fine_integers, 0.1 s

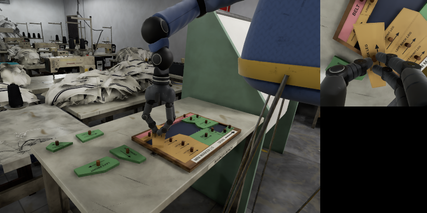R 483 -30 93, 0 0 -100, -89 -45 0, 1, tips 0 -13 177, 15 13 178, -15 8 177. Base. Camera 47 505 427, 59 -73 -33, -76 -64 5
48348,-3043,9291,-26785,16396,26,77,0,-1282,17661,1517,1328,17825,-1517,762,17719,0,0,0

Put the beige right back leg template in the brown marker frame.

49210,-4684,9320,-25334,18564,-14,0,0,-953,17490,1517,875,17648,-1517,802,17677,1,-1,-2
